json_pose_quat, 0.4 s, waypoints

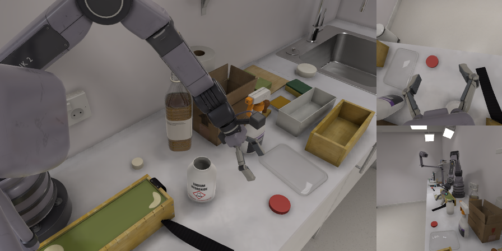R 446 -362 168, 21 -60 -77, -92 -39 4, 76. Camera 35 -593 678, 50 57 -66, 74 -67 -1
{"arm": {"position": [0.446, -0.362, 0.168], "rotation": [0.203, 0.788, -0.516, 0.268], "gripper": 0.076}}

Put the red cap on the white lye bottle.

{"arm": {"position": [0.506, -0.412, 0.050], "rotation": [0.197, 0.775, -0.521, 0.298]}}
